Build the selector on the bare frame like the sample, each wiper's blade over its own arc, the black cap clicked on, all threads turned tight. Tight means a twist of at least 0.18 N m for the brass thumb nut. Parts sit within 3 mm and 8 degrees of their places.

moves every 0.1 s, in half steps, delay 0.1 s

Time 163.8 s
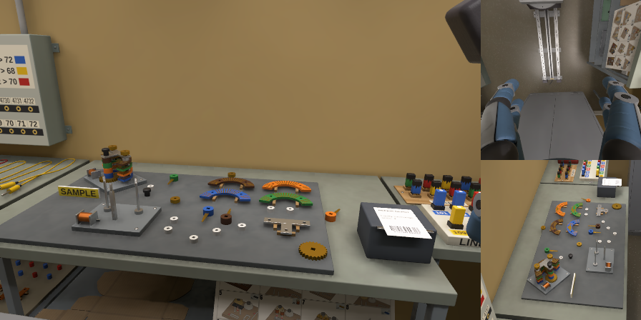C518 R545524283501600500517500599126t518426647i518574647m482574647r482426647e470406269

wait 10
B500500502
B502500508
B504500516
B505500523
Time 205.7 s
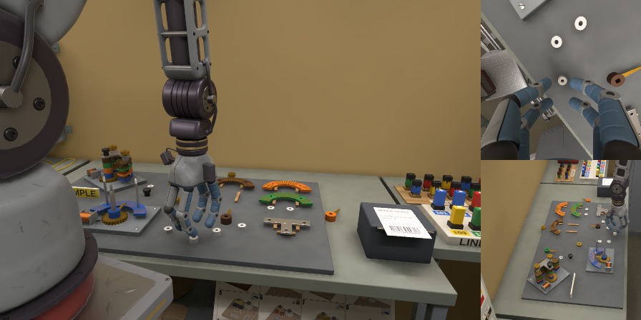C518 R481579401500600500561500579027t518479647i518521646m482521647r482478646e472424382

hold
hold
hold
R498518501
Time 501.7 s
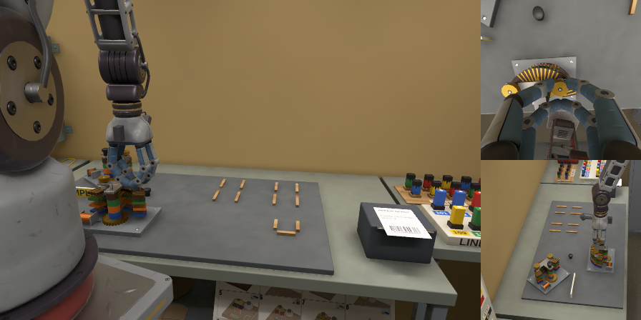C518 R442565427499600501598501482013t519484646i518514646m482505643r482495643e443419381

R500500493500490500500t500499500i500499500m500501500r500499500
R500500493500492500500i500501500m500502500r500499500
R500500496m500502500r500499500
Rt500500499r500499500
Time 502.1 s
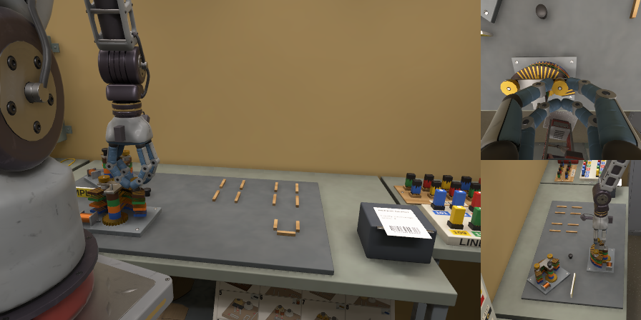C518 R442565426499600502599501487019t519482646i518517646m482508644r482493643e443419381

Rt500499500i500500499m500501500r500498500
Rt500495500i500504500m500506501r500494501
Rt499492500i500507500m500513502r500488502
Rt499493500i500507500m500513502r500487502
Rt500498501i500504501r500491502
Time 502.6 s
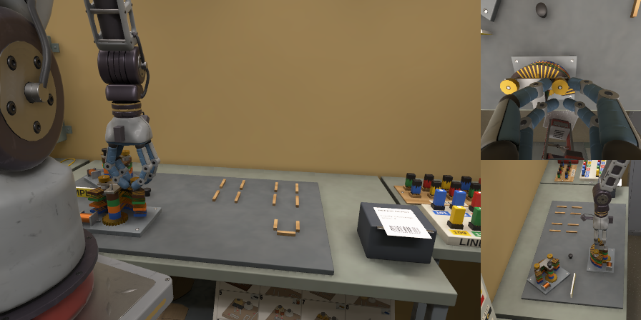C518 R442565426499600501599501487030t518475646i518521646m482516645r482484645e443419381

Rt500502500m500505501r500495501
R502500499500494500500
R504498495500478500500t500502500
R505498492500464500500r500499500
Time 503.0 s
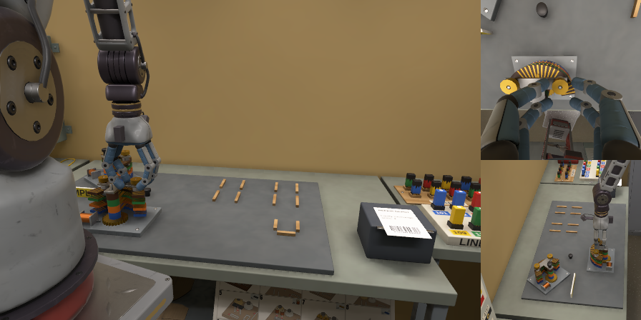C518 R442565426499600501600501491032t518476646i518524647m482522646r482478646e443419381

R507498496500458500500m500501500
R506500498500464500500t500502500i500496499m500498500r500502500
R503500501500480500500t500505500i500493499m500494500r500506500
Rt500508500i500490499m500491500r500509500
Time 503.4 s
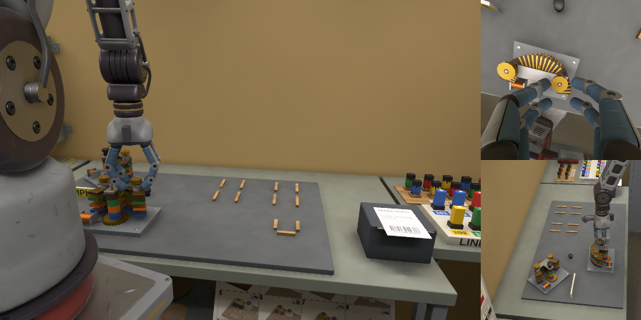C518 R443564425499600501599501516030t518477646i518523647m482523646r482477646e444419380

Rt500510500i500493500m500494500r500509500
Rt500499500i500501500m500495500r500504500
Rt500504498i500495498m500496499r500503499
Rt500517493i500477490m500480491r500519491
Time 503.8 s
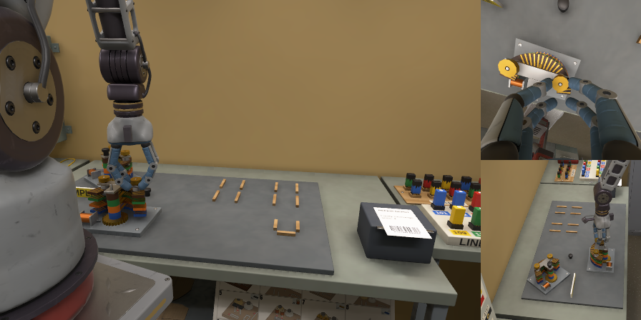C518 R443564425499600501598501519021t518481648i518518647m482515646r482486646e444419380

Rt500529486i500463480m500467480r500533480
Rt500533481i500457472m500465475r500535475
Rm500469478r500531478
Rt500533482
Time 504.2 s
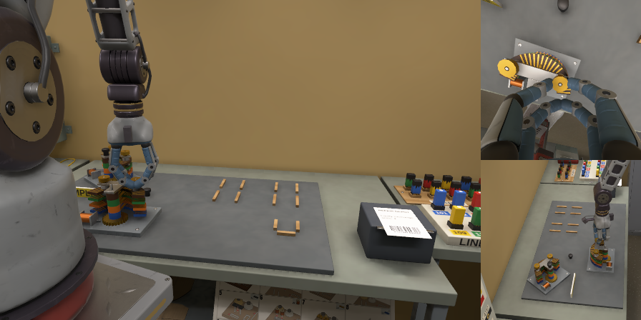C518 R443565425499600501598501519017t518483646i518516646m482505642r482495642e444419380

hold
hold
R502500499502502499500
R500500500500506500500
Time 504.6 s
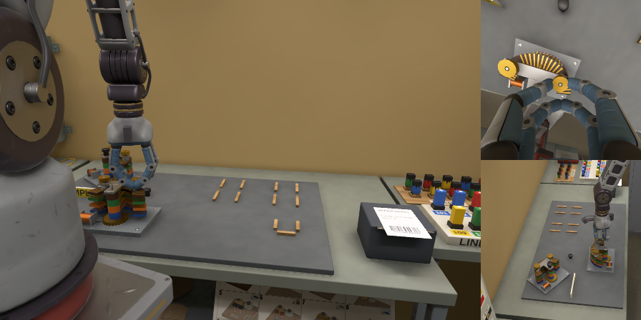C518 R443565425500600501598500518017t518483646i518516646m482505642r482495642e444419380

R500498500500512500500
R500498500500514500500
R499500498500514500500
R497500499500514500500
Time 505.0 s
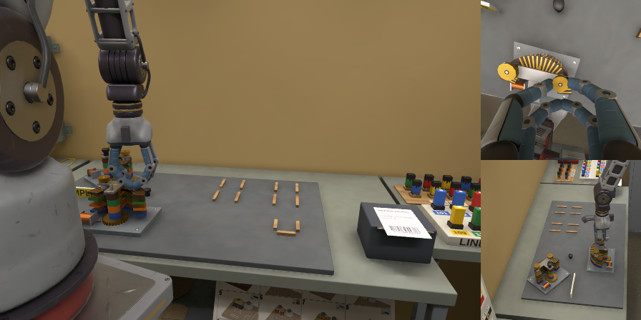C518 R443565425499600501599501511017t517483646i518516646m482505642r482495642e443419380

R499498498500514500500
R500498500500510500500
R500500500500508500500
R500500500500508500500
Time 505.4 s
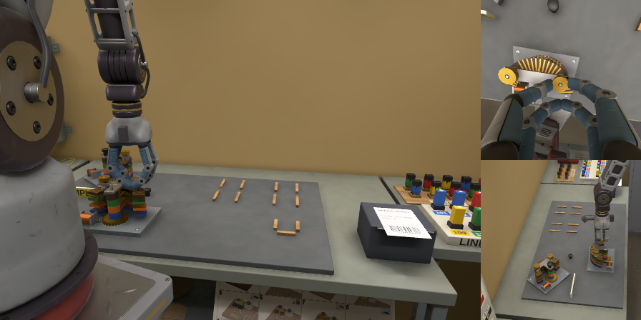C518 R442565425499600501600501503017t517483646i518516646m482505642r482495642e443419380

hold
R500498500500506500500
R499498498500508500500
hold
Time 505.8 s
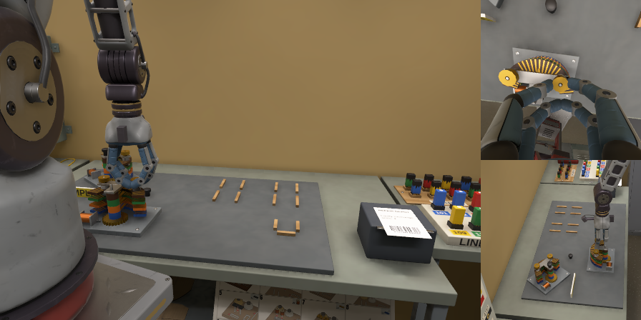C518 R442565425499600501600501500017t516483646i518516646m482505642r482495642e443419380

R500500500500506500500t503532482i499457472
R500500500500508500500i498457472
Ri498457472
R500500500500500500500i498457472
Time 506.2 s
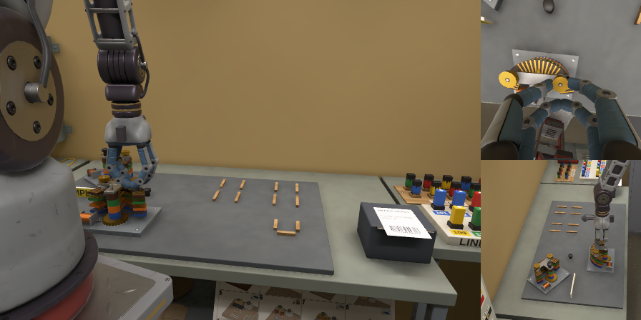C518 R442565425499600501600501497017t517483646i518517646m482505642r482495642e443419380

Ri498457472
Ri498457472
Ri498457472
Ri498457472
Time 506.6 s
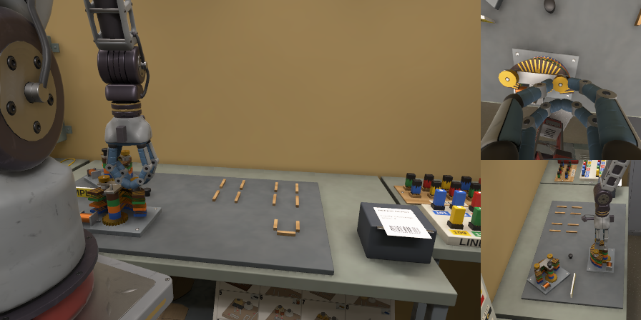C518 R442565425499600501600501499017t517483646i518517646m482505642r482495642e443419380

Ri498457472
Rt501528486i498462478m500473482r500527483
Rt501512495i499482493m500488494r500512494
Rt500499500i500499500m500499500r500501500
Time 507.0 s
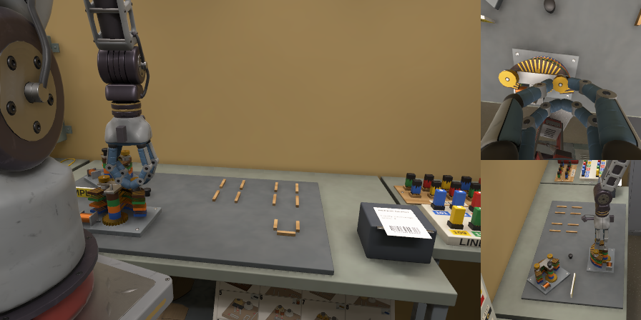C518 R442565425499600501600501499018t517483646i518517646m482505642r482495642e443419380

Ri500501500m500501500r500500499
Rr500500499
Rt500500499m500500499r500500499
Rt500498500i500501500m500501500r500499500
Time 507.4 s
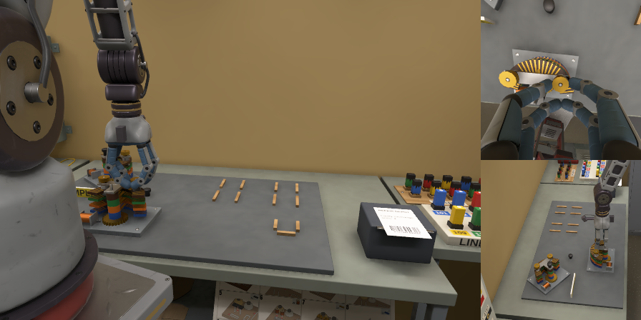C518 R442565425499600501600501498023t517481646i518519647m482507643r482493643e443419380

Rt501494500i500505500m500508501r500492501
Rt501494500i500506500m500512503r500488503
Rt501497500i500504500m500512503r500488503
Rt501501500i500501500m500509502r500491502
Ri500499500r500494501
